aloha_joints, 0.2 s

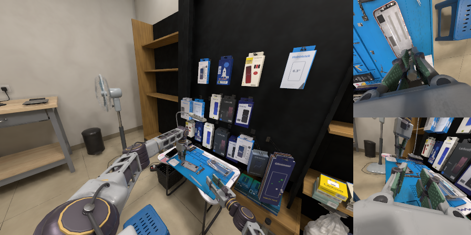R joints 38 -11 -56 49 134 -21 70, 627 330 80, 38 92 -4, 93 -38 0, 34. L joints 62 53 -57 49 70 -86 -92, 649 610 76, 0 0 -100, -99 -10 0, 9. Torso joints 45. Camera 89 72 692, 64 69 -34, 73 -68 0
[1.084, 0.920, -0.989, 0.851, 1.229, -1.510, -1.609, 0.08, 0.668, -0.185, -0.975, 0.856, 2.342, -0.361, 1.215, 0.31, 0.045]

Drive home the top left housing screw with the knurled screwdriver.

[1.082, 0.920, -0.989, 0.854, 1.229, -1.508, -1.608, 0.00, 0.668, -0.185, -0.975, 0.856, 2.342, -0.361, 1.215, 0.31, 0.045]
